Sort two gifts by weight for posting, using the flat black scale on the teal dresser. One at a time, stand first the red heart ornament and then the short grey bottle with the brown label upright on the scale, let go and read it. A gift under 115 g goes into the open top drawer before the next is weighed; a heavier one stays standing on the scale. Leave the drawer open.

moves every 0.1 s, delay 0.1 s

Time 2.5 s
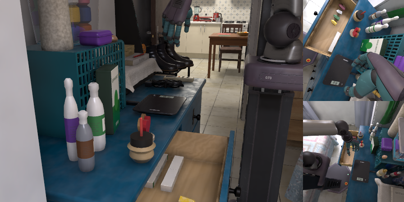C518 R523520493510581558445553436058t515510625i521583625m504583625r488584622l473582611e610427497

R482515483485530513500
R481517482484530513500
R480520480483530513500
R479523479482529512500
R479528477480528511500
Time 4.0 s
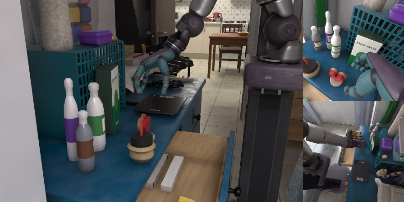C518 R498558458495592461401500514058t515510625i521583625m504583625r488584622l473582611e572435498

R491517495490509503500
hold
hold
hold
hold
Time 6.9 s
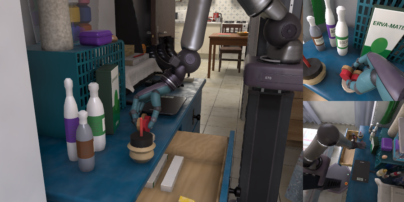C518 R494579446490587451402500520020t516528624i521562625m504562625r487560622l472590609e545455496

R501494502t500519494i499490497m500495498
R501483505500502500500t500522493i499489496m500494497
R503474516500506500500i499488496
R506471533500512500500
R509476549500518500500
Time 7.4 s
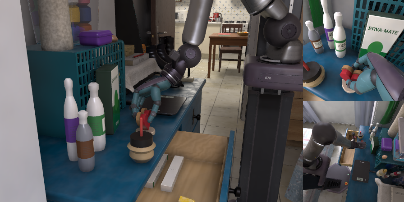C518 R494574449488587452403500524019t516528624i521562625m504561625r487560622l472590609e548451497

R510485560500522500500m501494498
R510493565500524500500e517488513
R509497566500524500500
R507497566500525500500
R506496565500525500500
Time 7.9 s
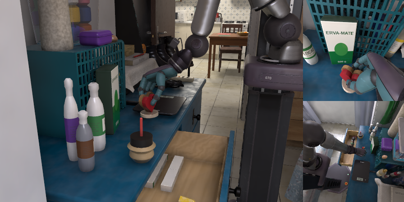C518 R496569474474587457415500553019t516528624i520562625m504561625r487560622l472590609e558443501

R505496563500525500500
R503495562500524500500
R502497559500523500500
R503499555501520500500
R504502547501516500500
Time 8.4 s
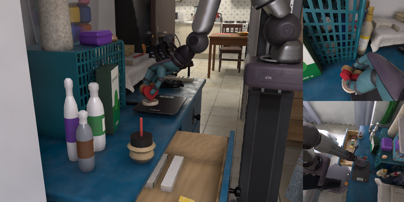C518 R497568502460586470440500580019t516528624i520562625m504561625r487560622l472590609e562441504

R505505538501511500500
R504506527500506500500
R503504514t499521493
R502502506500501500500
hold
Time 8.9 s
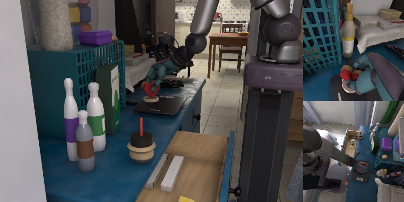C518 R498569513457587474448500585019t516528624i520562625m504561625r487561622l472590609e561442508

hold
hold
R501505499e494504506
R501510499e489509508
R501514499
R501513500
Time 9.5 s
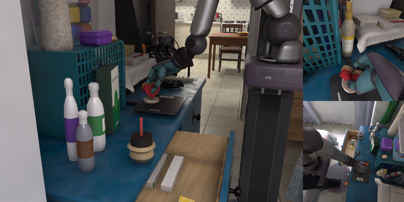C518 R498571513457587474448500585019t515528624i520562625m504561625r487561622l472590609e558444509

R501508500
hold
hold
hold
Rt499516496i500491498m500495498
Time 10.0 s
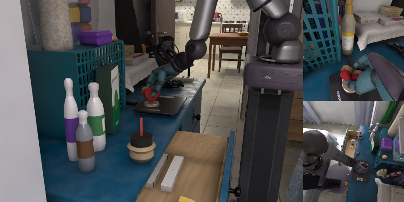C518 R498574513457587474448500585019t515528624i520562625m504561625r487561622l472590609e556446510

Rt500505499i500497499m500498499r500499500
Rt500499500i500501500m500501500r500501500l500501500
Rt500497500i500504500m500503500r500504500l500503499
Rt500496500i500505500m500505500r500505500l500504498
Rt500486500i500515500m500516500r500514500l500510495
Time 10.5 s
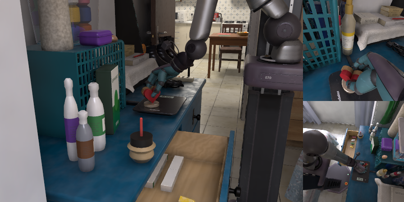C518 R498574513457587474448500585024t515525625i521565625m504564625r487563622l472592608e556446510

Rt500490500i500513500m500514500l500507497
Rt500494500i500508500r500508500l500502499
Rr500505500l500498501
Rl500495502
Rl500494502
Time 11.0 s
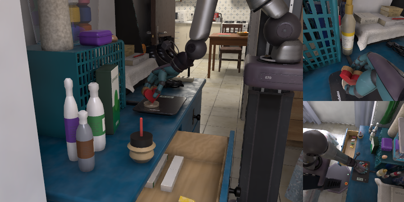C518 R498574513457587474448500585049t515515625i521578626m504578625r487577622l472595607e556446510

hold
Rl500492501
hold
hold
Rt500505500i500495500m500495500r500495500l500495500
Rl500495500
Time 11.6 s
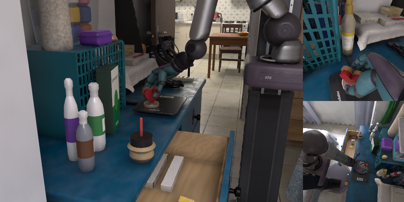C518 R498574513457587474448500585047t515516625i521577626m504577625r487577622l472582609e556446510

Rt500505500i500494500m500495500r500495500l500495500
Rt500505500i500494500m500495500r500494500l500495500
Rt499505500i500494500m500495500r500494500l500495500
Rt499505500i500494500m500495500r500494500l500495500
Rt500505500i500494500m500495500r500494500l500495500
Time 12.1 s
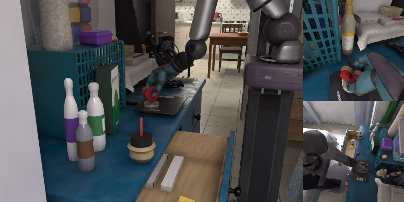C518 R498574513457587474448500585031t515523625i521568626m504569625r487568622l472575609e556446510

Rt500506500i500494500m500495500r500494500l501495500
Rt500506500i500494500m500495500r500494500l501495500
Rt500501500i500499500m500495500r500494500l500495500
Rt500500499m500495500r500497500l500495500
Rm500495500r500500499l500495500
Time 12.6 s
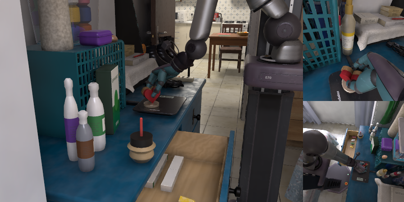C518 R498574513457587474448500586022t515526625i521563626m504562626r487560622l472567609e556446510

Rt500510498i500495499m500500499r500498499l500492500
Rt501519496i500491498m500499499
Rt502526493i500488496m500496498
Rt502525492i500486495m500494497r501497499
R501495499t501524492i499486495r501496499
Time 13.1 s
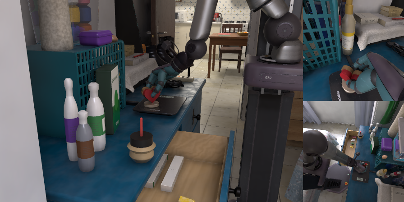C518 R498574513457587474448500585019t516528625i521562626m504561625r487560622l472558609e556446510

R502484496
R506476485
R513473468m501495498
R520480452
R524491441
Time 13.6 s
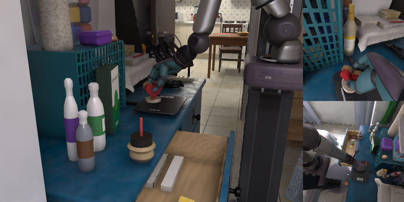C518 R501567505457587474448500586019t516528625i521562626m504561625r488559622l472558609e564439503

R526501435
R527507433
R529508434500499500500e490508467
R533507436
R539503440
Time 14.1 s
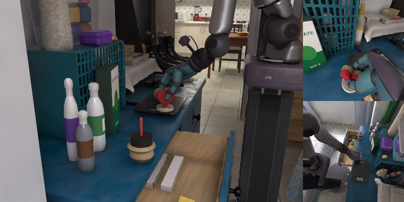C518 R513568478457587474448500585019t516528625i521562626m504561625r488559622l472558609e563441488

R546498445500499500500
R548500454t500523492r500495498
R545510465500498500500
R534521476
R521529487e473529471
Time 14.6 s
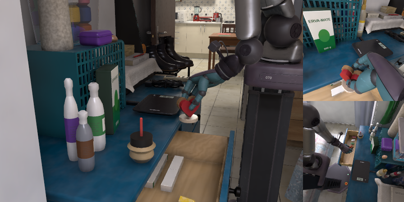C518 R531571460457587474446499584019t516528625i520562626m504561625r487559622l472558609e562444473

R509526494
hold
hold
R501501501
hold
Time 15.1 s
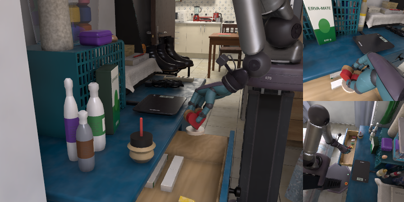C518 R533578458457587473446499584019t516528625i520562626m504561625r487559622l472558609e556451468

hold
R499514501
R498529502
R497547502
R497558502
R497563502e463570473
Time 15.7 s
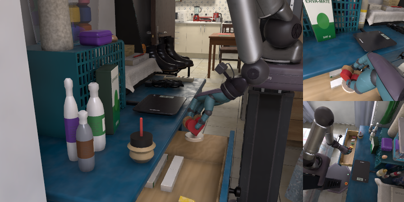C518 R532585458458587473446499584019t516528625i520562626m504561625r487559622l472558609e550459463

R497563503
R497559503
R497553503
R498545502
R498537502t499523493i500485495r501495498
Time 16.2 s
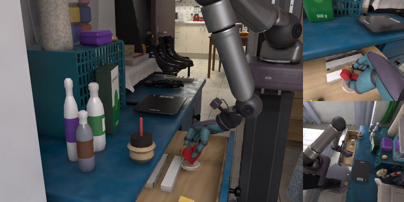C518 R531613459457587473446499584019t516528625i520562626m504561625r487559622l472558609e537491452

R499529502
R499521502
R500513501
hold
hold
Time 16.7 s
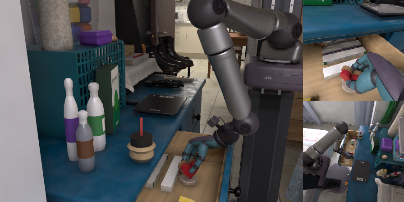C518 R530623459457586473446499584019t515527625i521561626m504561625r487559622l472558609e536500450

hold
Rt499518495i499490497m500497499r501497499
Rt500506499i500496499m500499500r500499500
Rt500499500i500501500m500501500r500501500l500501500
Rt500497500i500503500m500503500r500503500l500504500
Rt500495500i500505500m500505500r500505500l500506500
Rt500486499i500518499m500516500r500514500l500520500
Rt500480499i500524499m500519500r500526500l498527500
Rm500517500l500522499
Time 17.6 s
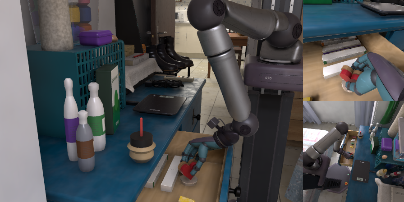C518 R530623459458587473446499584035t516520625i521570626m504569625r488566622l472567610e536500450

Rt499492500m500512500r500513499l502509499
Ri500502500
hold
Rt500501500
R500498501
R501488500
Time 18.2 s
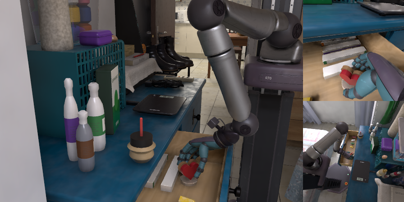C518 R530623459458587473446499584069t515505625i521588625m504589625r487589621l473588609e536500450

R502475500l500501500
R503458500e506457510
R503445500l500501500e510442516
R504435499l499502500e517431521
R504430499
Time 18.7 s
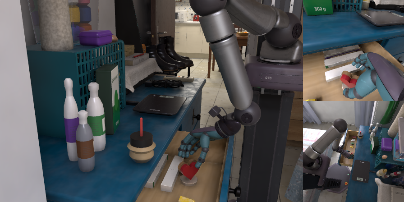C518 R531612459458587473446500584068t515505625i521588625m504589625r487589621l473589609e538488453

R503428498500501500500l500501500
R500428497499502500500
R491430492499505499500
R481434487499509499500e547437542
R468443480498514499500e536455536
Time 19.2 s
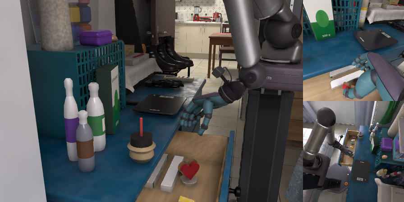C518 R530580457457587475449500586068t515505625i521588625m504589625r487589621l473591609e556451469

R457453475497518499500
R448464470497521498500
R443473466497522498500
R443478462496522498500
R445479459496521498500
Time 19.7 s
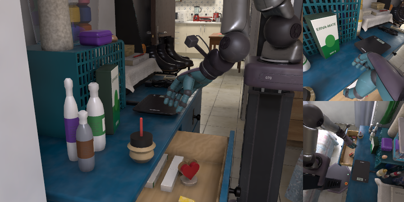C518 R511563446453587484474504597068t515505625i521588625m504589625r487589621l473591609e558447474

R449478454496519499500
R454477450496517499500
R460476445496515500500
R465475442496513500500
R469476440495511500500
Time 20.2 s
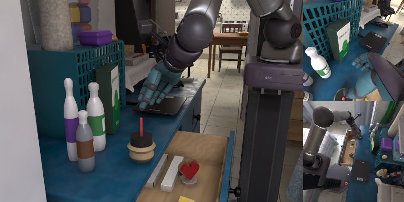C518 R492555428452587491498509600068t515505625i521588625m504589625r487589621l473591609e551456467

R470480441495509500500
R468490448496507501500
R467501458497506501500
R471511475498504501500
R477515488
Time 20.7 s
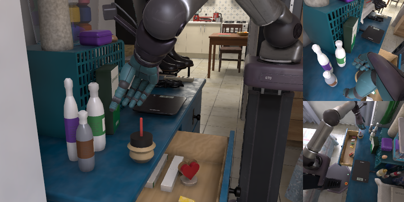C518 R478550403452587494512514598068t515505625i521588625m504589625r487589621l473591609e546477449

R486512497
R493506500
hold
hold
hold
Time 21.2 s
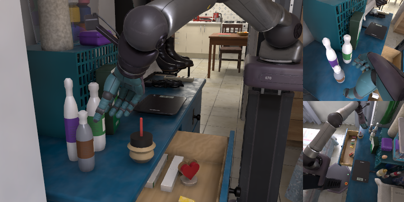C518 R473554401451587493513515598068t515505625i521588625m504589625r487589621l473591609e544482447

R495508504t500504500i500495500m500495500r500495500l500494500
R489518507
R481529509t500504500i500495500m500495500r500495500l500495500
R477535509t500504500i500495500m500495500r500495500l500495500
R476534507t500504500i500495500m500495500r500495500l500494500
R478531505t500504500i500495500m500495500r500495500l500495500
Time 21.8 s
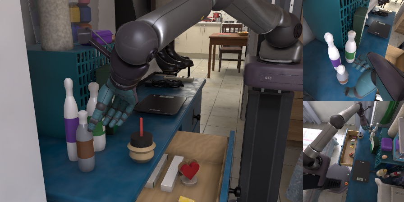C518 R466563404451587493513515598056t515511625i521581625m504581625r488581621l473581609e541491446

R483524502t500504500i500495500m500495500r500495500l500495500
R488518501t500504500i500495500m500495500r500495500l500494500
R493510501t500504500i500495500m500495500r500495500l500495500
Rt500505500i500495500m500495500r500495500l500495500
Rt500505500i500495500m500495500r500495500l500495500
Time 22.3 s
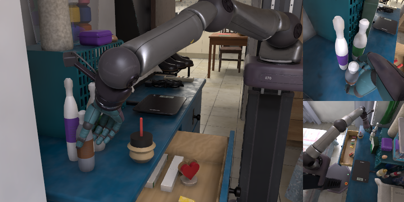C518 R460572404451587493513515598042t515517625i521573625m504574625r488573621l473573609e540501444

R501499500t500505500i500495500m500495500r500495500l500495500
Rt500501500i500495500m500499500r500496500l500495500
Rt500502500i500499500m500499500r500495500l500497500
Rt500508499i500498499m500498499l500499500
Rt501513498i499496499m500497499
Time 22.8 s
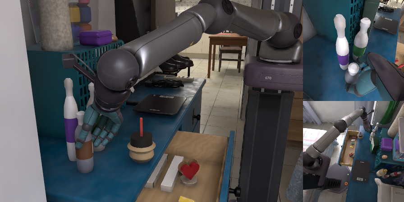C518 R460572404451587493513515598036t515519625i521569626m504570626r488567621l472566609e540501444

Rt501515497i499494499m500496499
hold
Ri500491498m500493498r500498500l500499500
hold
R502494502t501519496i500488497m500492498
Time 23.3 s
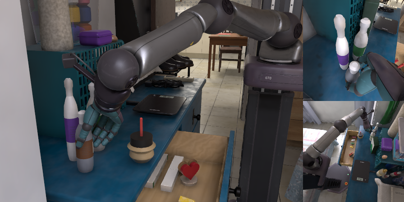C518 R460572404451587493513515598033t515522624i521569626m504571626r488564621l472566609e540501444

R505484502t501522495i499488497m500492498
R511471507500501500500t501522494i499487496m500491497l500499500
R519461514500502500500t501522494
R527456524
R533457533500503500500
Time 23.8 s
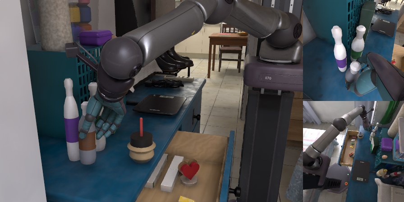C518 R463565406451587494514515598032t515523624i521568625m504570626r488562621l472564609e540493447

R537461541500503500500
R538467548500504500500
R536475553500502500500
R532482559500500500500
R526490563500497499500
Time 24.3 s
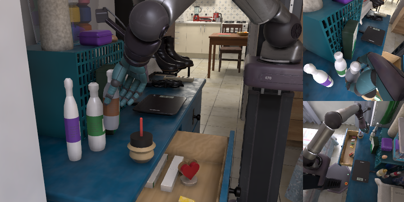C518 R476550422450587495517515597032t515523624i521568625m504570626r488562621l472564609e544466463

R520497566500495499500
R514504568500494499500
R511509569500493499500
R509511569500493500500
R510512568500493500500
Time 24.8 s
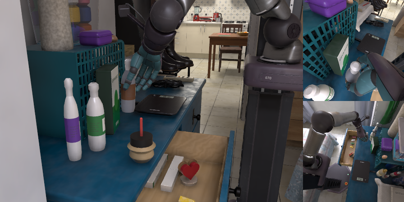C518 R483549449451587492511516598032t515523624i521568625m504570626r488562621l472564609e552450481

R512511567500494500500
R515511567501495500500
R517510567
R519510566500498500500
R520510565
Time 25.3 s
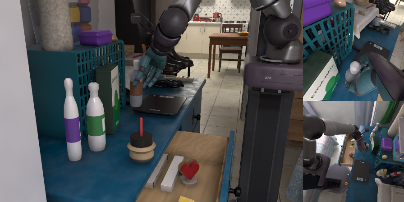C518 R488555479452587488502515599032t515523624i521568625m504570626r488562621l472564609e561441495

R521510563500499499500t500521494i500487497
R521510558
R519511551
R516511542
R512510533
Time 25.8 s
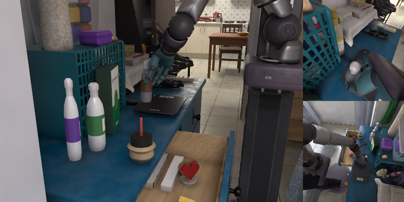C518 R495559501452587487501515599031t514523624i521568626m504570626r488562621l472564609e566438501

R508508522
R505505512
hold
hold
hold
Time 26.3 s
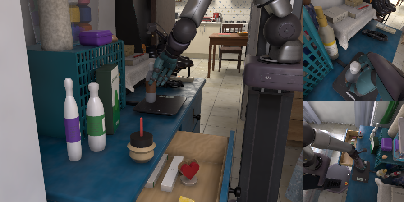C518 R498563510453587487501515599031t514523624i521568626m504570626r488562621l472564609e566438503

R501505500
R501510500e490506503
R502513500
R502512500
R502508500
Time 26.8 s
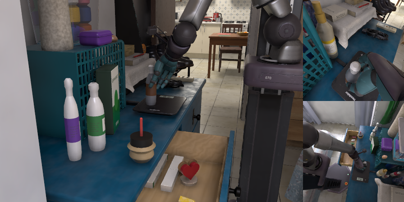C518 R498566510453587487501515599031t514523624i521568626m504570626r488562621l472564609e563440504

hold
Rt502521495m501490497
hold
hold
Rt501511498i499493499m500495499
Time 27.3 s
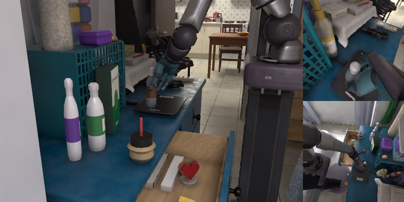C518 R499567510453587487501515599032t514523624i522568626m504570626r488562621l472564609e562441503

Rt500501500i499500500m499500500
Rt500498500i500502500m500502500r500502500l500502500
Rt500497500i500504500m500504500r500505500l500505500
Rt500491499i500511499m500510499r500514500l499516500
Rt501485499i500516499m500514499r500520500l499520500
